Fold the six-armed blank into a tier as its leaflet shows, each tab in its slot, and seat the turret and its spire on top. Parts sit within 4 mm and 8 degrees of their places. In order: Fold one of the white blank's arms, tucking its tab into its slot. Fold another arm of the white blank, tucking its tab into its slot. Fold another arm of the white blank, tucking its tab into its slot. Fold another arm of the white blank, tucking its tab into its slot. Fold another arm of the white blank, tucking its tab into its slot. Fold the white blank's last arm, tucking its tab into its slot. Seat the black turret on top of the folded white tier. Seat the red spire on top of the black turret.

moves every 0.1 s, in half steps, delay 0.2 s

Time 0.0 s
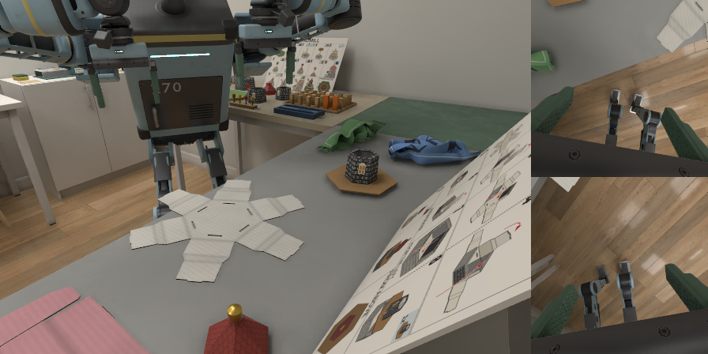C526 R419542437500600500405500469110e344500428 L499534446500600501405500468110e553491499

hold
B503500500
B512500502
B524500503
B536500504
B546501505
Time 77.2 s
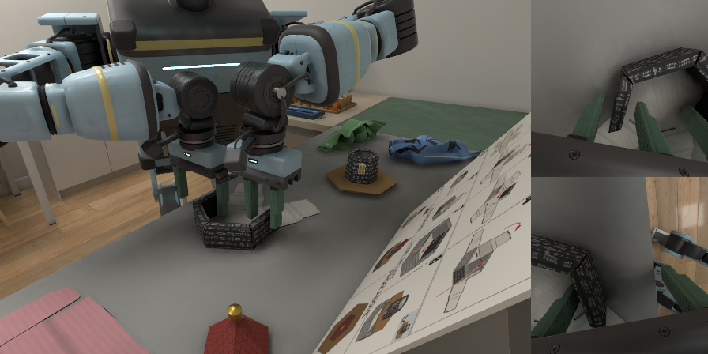C526 R466581388497600502419496559100e398525352 L497576363500600500421500561038e555503411

R481500462500450500500 L567492512500450500500
R482500452500440500500 L582508526500440500500
R487500447499434502500 L586522548500434500500e565498557
R494500447499432502500 L582530566500434500500e569496568
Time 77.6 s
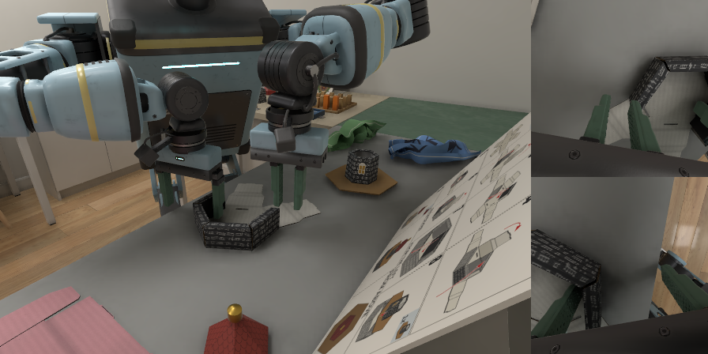C526 R462581383496600502407496537100e393523352 L507569364500600500407500536023e562499417

R499502450500436500500 L564534579499438502500e562504569
R504504454500444500500 L544536584501444502500e553508564
R508504463500454500500 L522536572502454501500
R507506473500466500500 L506534553500466500500
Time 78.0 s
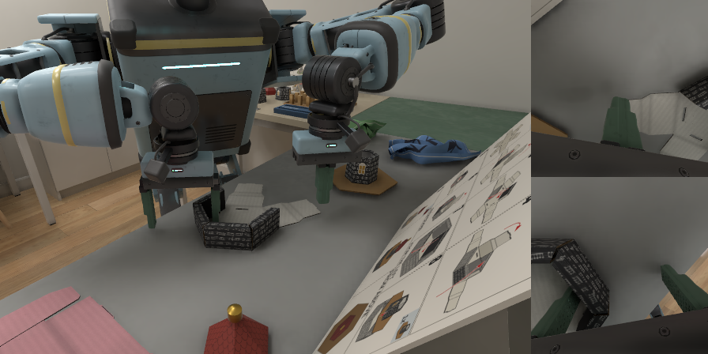C526 R461581370496600500402496483100e388521352 L525577380500600499402500482000e577499431

R504512485500482500500 L500530531502482501500
R502512494498492499500 L497524512502494501500
R501508498 L498514501501498498500
hold
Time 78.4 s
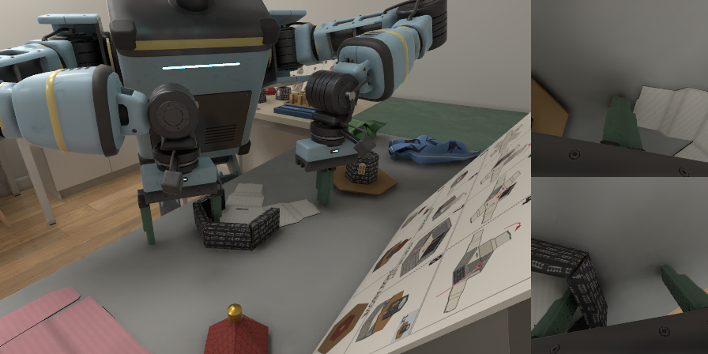C526 R462582365496600499407496462100e388522352 L527583390500600500408499462000e582502438

L501500498500500500500
hold
hold
hold
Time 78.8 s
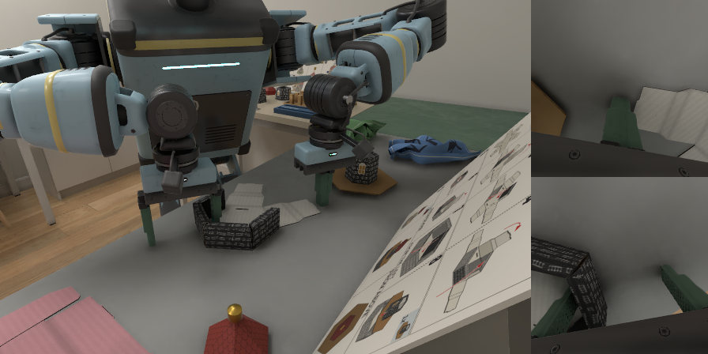C526 R463583365497600498408497461100e388522352 L527584390500600500408500461000e582503437

R500502500 L491500494503500495500
L484500490505500491500
R500508500 L488500492502500492500
R500516500
L496500499
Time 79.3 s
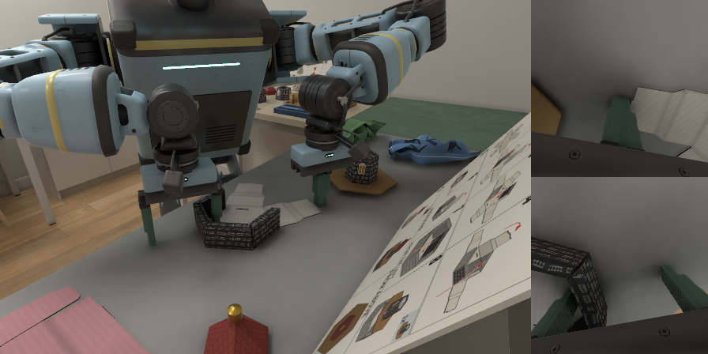C526 R463583365497600498408496461100e388522352 L525584389504600502408504461000e579502434

R498516499 L497496497499500504500
L495488497496500514500
L491480495492500523500
L489478495488500530500
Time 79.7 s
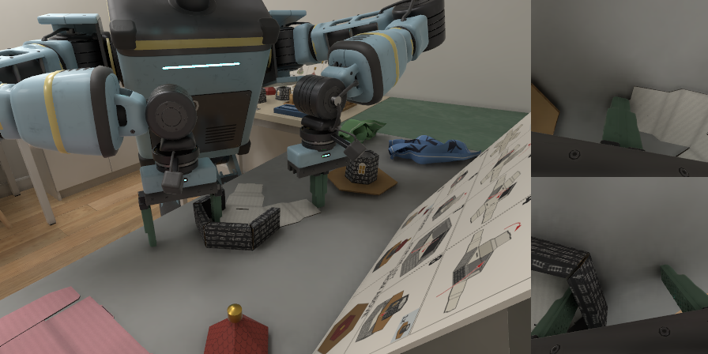C526 R463583365498600499408498461099e388522352 L524584389505600502408505461000e579502433

L487480494485500533500e535512555
L485484494484500535500
L485490494484502535500
L483500493488500530500
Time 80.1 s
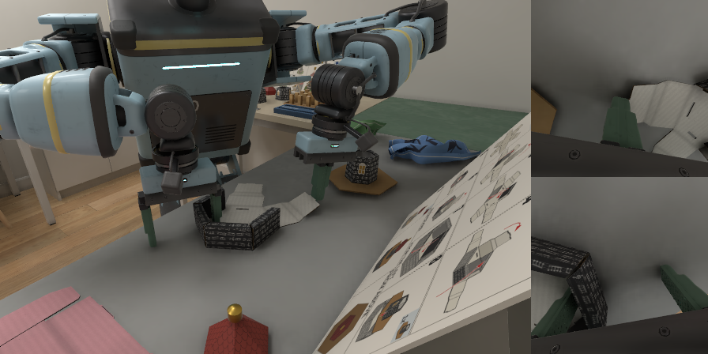C526 R463583365498600499408498461099e387522352 L523580388485599494409484461000e585504443

L480508490489500524500
R498516499 L475510487492500521500
L475510487494500515500
L482512489499500502500
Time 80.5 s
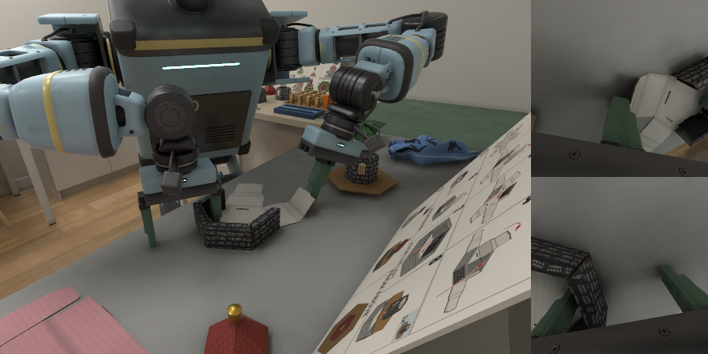C526 R463583365499600499408498461099e387522352 L519579387464592484415461464000e590510451

L491516494506500487500
L497518497511500474500e474472450
L499514498513500468500
L499500498508500479500
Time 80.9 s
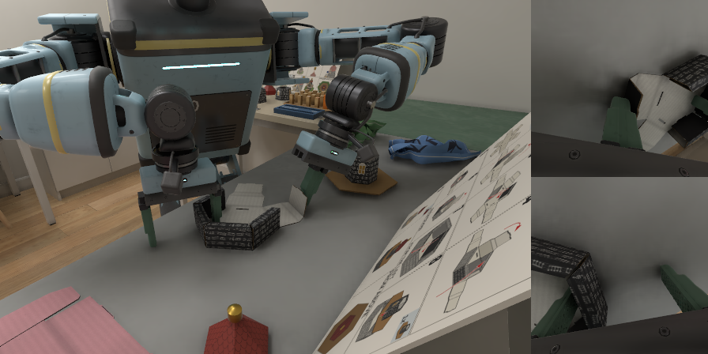C526 R463583365499600499408498461099e387522352 L515582385463591484416459464000e589511447

L497486497503500495500
L491468495498500508500
L484460491494500515500
L476462489490500520500
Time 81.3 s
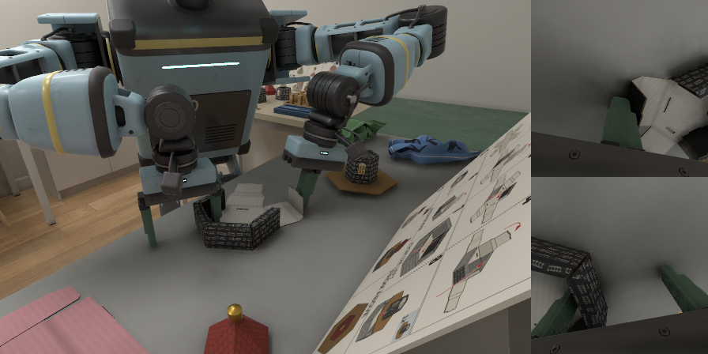C526 R463583365499600499408498461099e387522352 L515581385476597490411474462000e584506439

L469470485489500524500
L463484484492500521500
L462498481497500512500e489502478
L469514485500500500500
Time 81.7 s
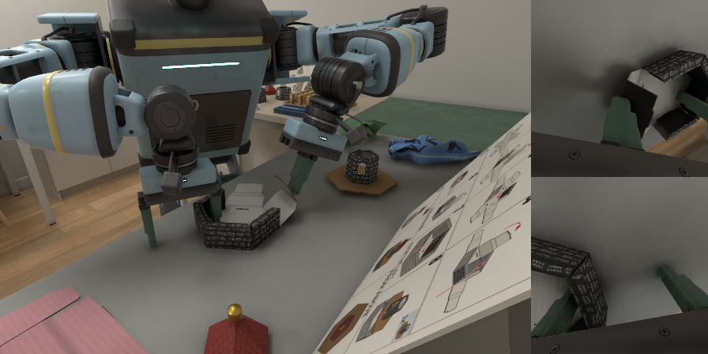C526 R463583365499600499408498461099e387522352 L509573383463591484416459464000e586507443

L484528491505500491500
L499530498508500486500
L510524503507500483539
L517518505506500487500
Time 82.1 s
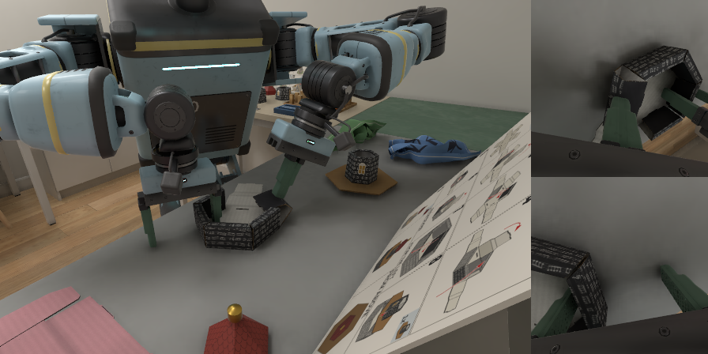C526 R463583365499600499408498461099e387523352 L503575380461591483417458464000e583507437

L523512508505500491500
L521506508501500498500
L512504503496500507500
L501504498494500515500
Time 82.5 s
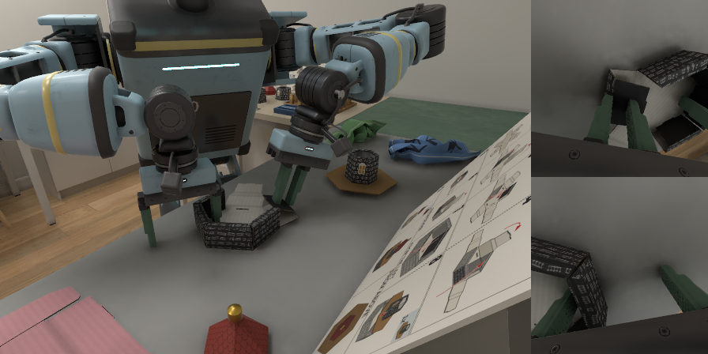C526 R463583365499600499408498461099e387523352 L506578381470594487413467463019e581506435

L491506494493500517500
L484506491494500515500
L480502488495500511491
L480494488501500498500e483484477
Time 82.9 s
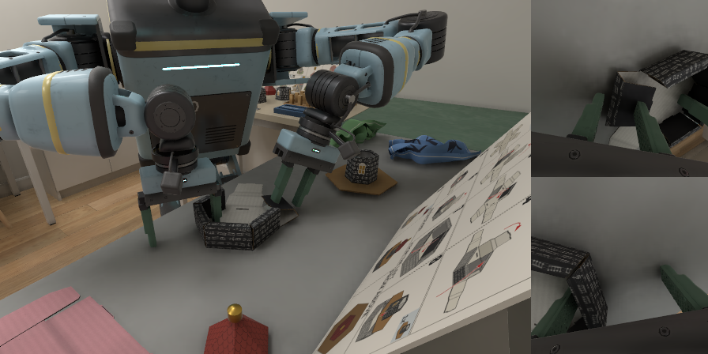C526 R463583365499600499408498461099e387523352 L507579382463592484416460464039e584509439

L480488490506500485500e470468459
L482490491511500476500e460466448
L488498492514500473500e452468446
L491500494512500470500e446462446
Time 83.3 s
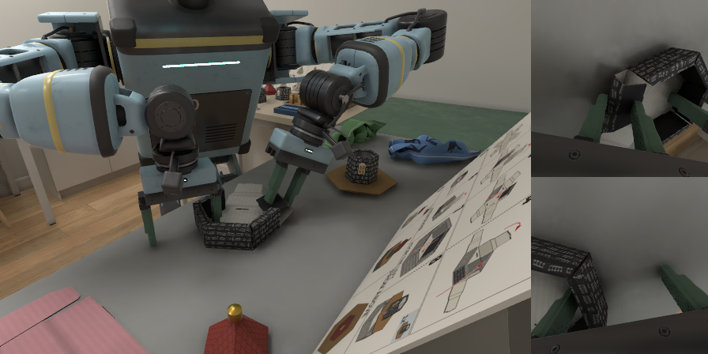C526 R463583365499600499408498461099e387522352 L502577380463591484416459464030e581507435

L493504496512500470500e447472451
L493508496512500472500e448480455
L493512494511500474500e444482456
L495516495509500482500e461494469
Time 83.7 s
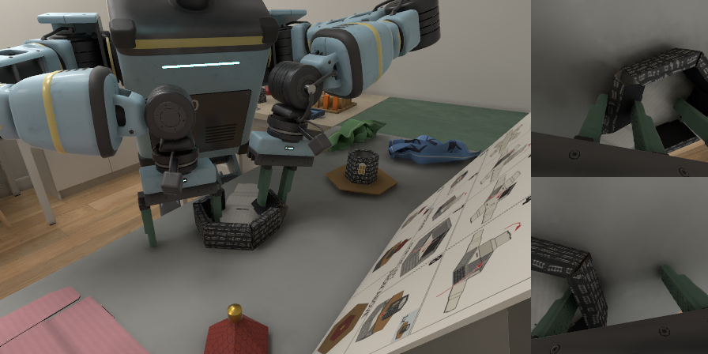C526 R463583365499600499408498461099e387522352 L500577379484598493409482461030e570500423

L497518497505500491500
L501518498502500494500
L501514498
hold
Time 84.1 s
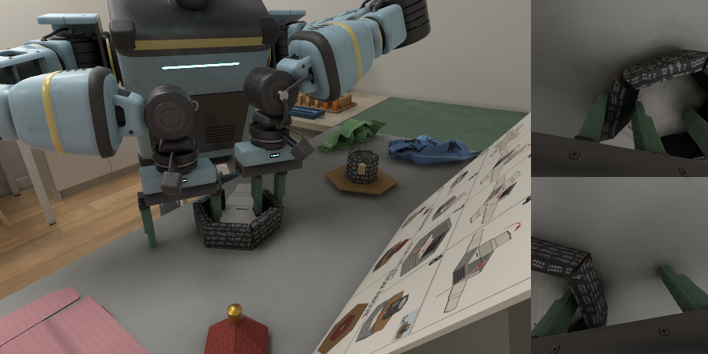C526 R463583365499600499408498461099e387522352 L498580378498600499408498461030e562499417

hold
L501502498500500500490
hold
hold
